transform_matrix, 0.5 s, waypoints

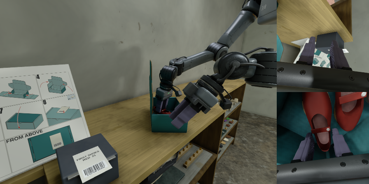R 515 17 39, 17 -9 -98, 44 90 0, 42. L 424 354 148, 62 15 -77, -24 97 0, 34. Base. Camera 416 756 349, 29 -92 -28, -95 -30 -1
right matrix: -0.884 0.435 0.171 0.515 0.427 0.900 -0.086 0.017 -0.192 -0.003 -0.981 0.039; gripper: 0.042
left matrix: -0.743 -0.241 0.624 0.424 -0.185 0.970 0.154 0.354 -0.643 -0.001 -0.766 0.148; gripper: 0.034
base: 0.000 0.000 0.000

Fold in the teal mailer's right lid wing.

right matrix: -0.954 0.243 0.178 0.515 0.242 0.970 -0.030 0.009 -0.180 0.015 -0.984 0.121; gripper: 0.037
left matrix: -0.750 -0.241 0.615 0.425 -0.184 0.970 0.156 0.339 -0.635 0.004 -0.773 0.146
